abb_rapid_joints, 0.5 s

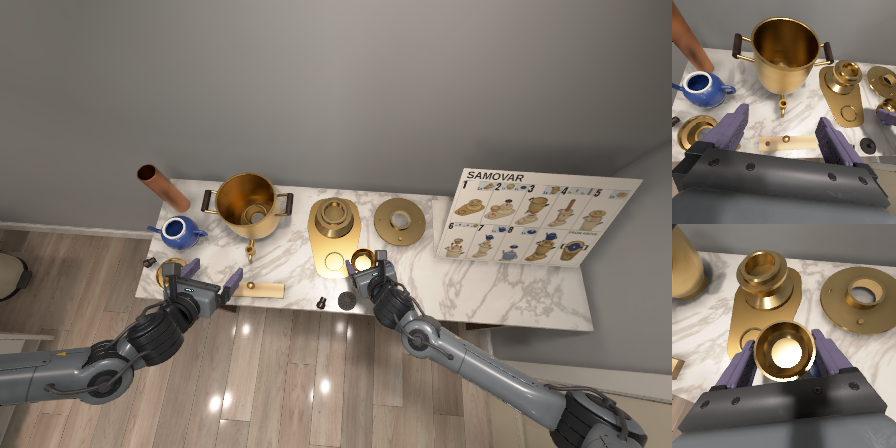R joints 14 31 -70 96 17 -40 -140, 435 -53 82, 66 28 -70, 40 -92 0, 75. L joints 53 75 -126 130 41 -43 -119, 352 289 210, 72 -10 -69, -14 -99 0, 94. Torso joints 569. Base. Head 5 69. Camera 216 5 916, 36 3 -93, 8 -100 0
T_ROB_R: MoveAbsJ [13.6,31.4,-70.4,95.9,16.7,-40.1,-139.9], vmax, fine, tool0;
T_ROB_R: g_MoveTo 74.7;
T_ROB_L: MoveAbsJ [53.0,75.0,-125.9,130.4,41.1,-42.8,-119.4], vmax, fine, tool0;
T_ROB_L: g_MoveTo 94.0;
Set_torso [569.0];
Set_base [0.0,0.0,0.0];
Set_head [4.6,68.8];

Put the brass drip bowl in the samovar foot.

T_ROB_R: MoveAbsJ [18.6,21.2,-73.0,82.8,8.6,-33.5,-140.5], vmax, fine, tool0;
T_ROB_R: g_MoveTo 65.2;
T_ROB_L: MoveAbsJ [52.9,75.0,-125.9,130.4,41.2,-42.7,-119.4], vmax, fine, tool0;
Set_base [0.0,0.1,0.0];
Set_head [4.5,68.8];
